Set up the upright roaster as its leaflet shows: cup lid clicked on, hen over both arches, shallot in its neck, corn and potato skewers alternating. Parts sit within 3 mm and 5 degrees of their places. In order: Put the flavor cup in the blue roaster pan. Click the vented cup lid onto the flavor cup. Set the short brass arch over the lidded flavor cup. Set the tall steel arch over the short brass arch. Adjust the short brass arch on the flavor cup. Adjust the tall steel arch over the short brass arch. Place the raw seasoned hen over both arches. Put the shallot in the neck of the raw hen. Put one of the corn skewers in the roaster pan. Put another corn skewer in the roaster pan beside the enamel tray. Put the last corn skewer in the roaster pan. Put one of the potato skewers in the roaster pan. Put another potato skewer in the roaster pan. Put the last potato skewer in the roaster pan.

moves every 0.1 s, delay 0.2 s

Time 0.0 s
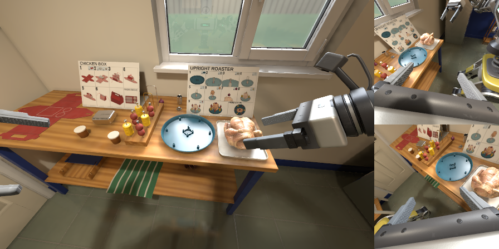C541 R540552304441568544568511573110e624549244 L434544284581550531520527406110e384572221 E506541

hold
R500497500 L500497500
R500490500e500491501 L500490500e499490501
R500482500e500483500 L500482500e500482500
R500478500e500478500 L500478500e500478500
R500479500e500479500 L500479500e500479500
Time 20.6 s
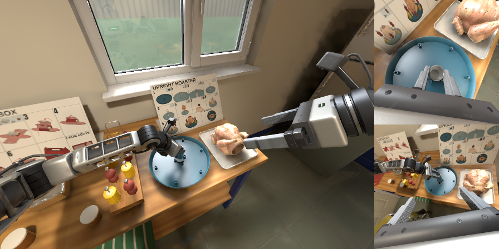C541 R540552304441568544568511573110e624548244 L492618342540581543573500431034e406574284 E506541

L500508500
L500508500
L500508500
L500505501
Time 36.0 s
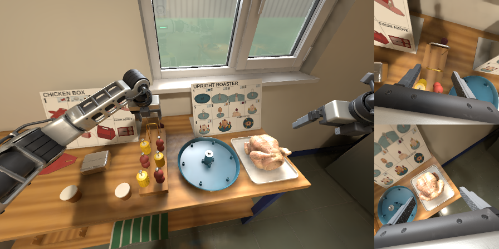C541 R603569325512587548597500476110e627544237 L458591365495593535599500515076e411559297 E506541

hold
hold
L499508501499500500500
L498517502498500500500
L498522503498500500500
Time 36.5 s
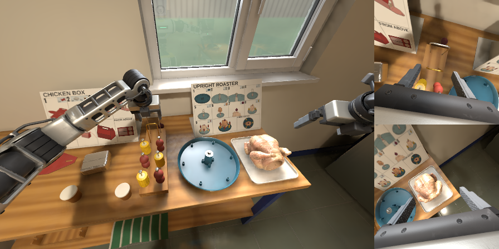C541 R604570325512587548597500475110e627544237 L458592366495594535599500515076e411559297 E506541

L499523502498500500500
L499523501
L500522501
L500518500
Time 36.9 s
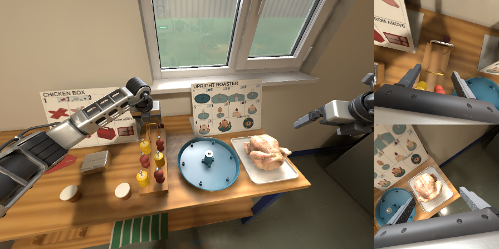C541 R604570325512587548597500475110e627544237 L457601366495595532599500515076e412563296 E506541

L500513500
L500507500
hold
L500500500
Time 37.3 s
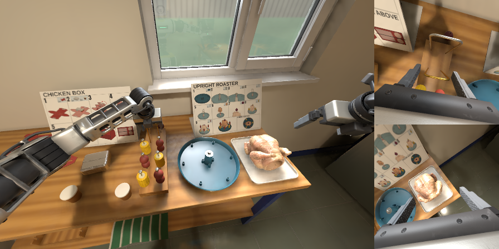C541 R604570325512587548597500475110e627544237 L457608366495595532599501515076e412565295 E506541

hold
L500500500500500500460
L500500500500500500460
L500500500500500500460
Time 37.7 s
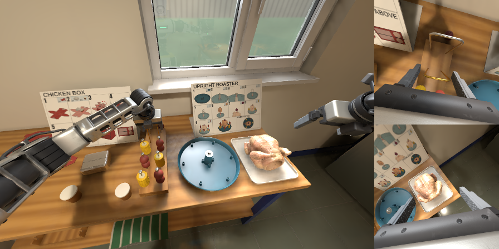C541 R604570325512587548597500475110e627544237 L457609366495595532599501515059e412565295 E506541

L500500500500500500490
L500498500500500500490
L500489500500500500490
L500477501
L501466502
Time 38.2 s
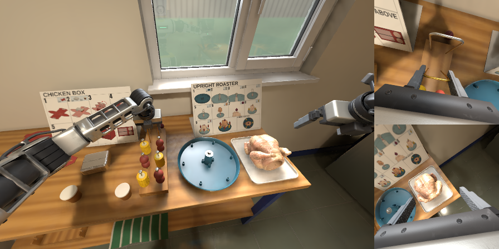C541 R604570325512587548597500475110e627544237 L457608366495595532599501515053e412564295 E506541

L505461503
L519468508
L534481514
L543493515
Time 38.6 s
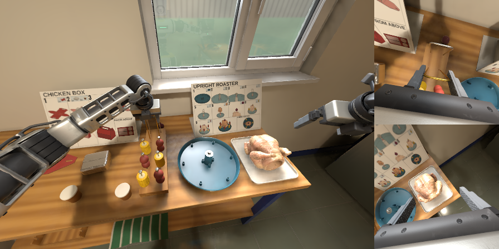C541 R604569325512587548597500475110e627544237 L459593368495594532599500515053e416558300 E506541

L547500512501500500500
L548503505
L549503498
L548503491501499500500
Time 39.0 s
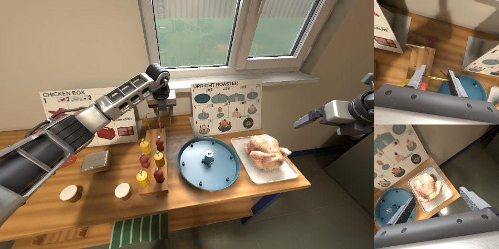C541 R604570325513587548597500475110e627544237 L478590373495594532599501515053e433555307 E506541

L547504486
L545504481501500500500
L544503477e525499499
L540504472e521500498
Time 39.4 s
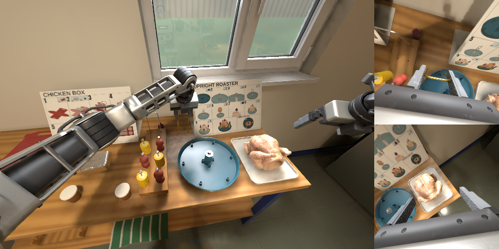C541 R604570325513587548597500475110e627544237 L500592369494594533599501516053e448555307 E506541

L536503467e517499498
L530503461501500500500e512499499
R500500500 L524504459e507500499
L518511464e505501499
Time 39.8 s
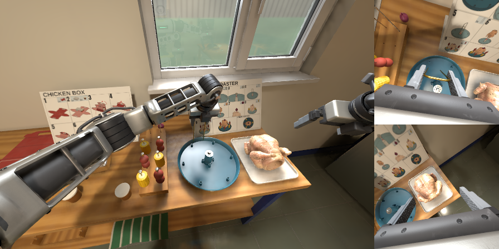C541 R604569325512587548597500475110e627544237 L517594355494594534599501515053e456554307 E506541

L513517473
L507519485
L502516494
L500509499
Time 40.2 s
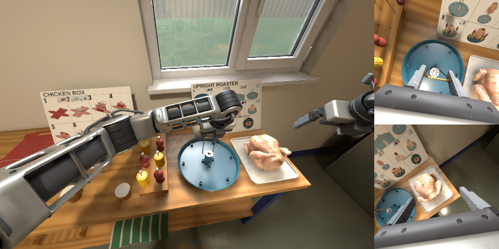C541 R604569325512587548597500475110e627544237 L524599341494594535599501515053e458557306 E506541

hold
hold
L500500500
L500501500
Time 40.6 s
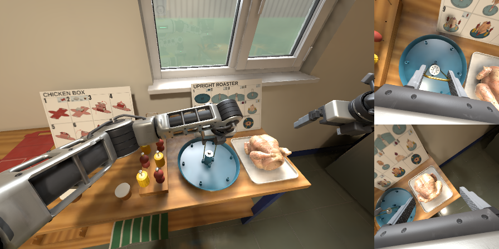C541 R604569325512587548597500475110e627544237 L524602340494594535599500515053e458558305 E506541

L500503500
L500504500
L500505500
L499506501501500500500
L499506501
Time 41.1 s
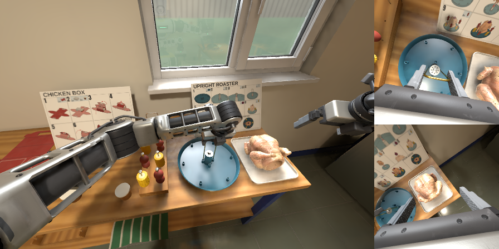C541 R604569325512587548597500475110e627544237 L524604340494594535599501515053e458559305 E506541

L500505500
L500505500
L500505501
L500505502
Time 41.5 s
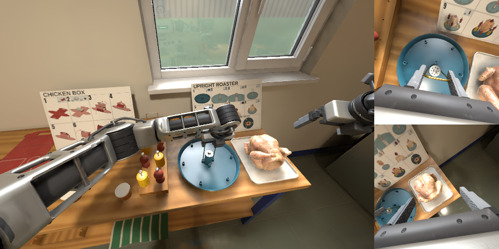C541 R604569325512587548597500475110e627544237 L524607340494593535599500515053e457560304 E506541

L499505502
L499506502
L499506502502500501500
L500506501
